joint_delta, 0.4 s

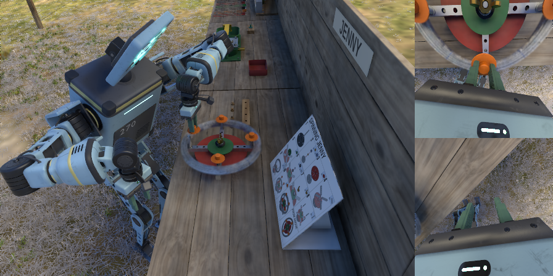R joints 140 60 -101 106 -77 96 45, 476 -329 1046, 0 -1 -100, 0 -100 1, 46. L joints 145 29 -101 120 114 -81 102, 377 86 1042, 0 0 -100, 27 -96 0, 23. Torso joints 413. Base. Camera 1085 -701 1811, -49 61 -62, 81 58 -8

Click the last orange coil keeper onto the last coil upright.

R500499500500500500500500 L487470496525481527550478 B500500500
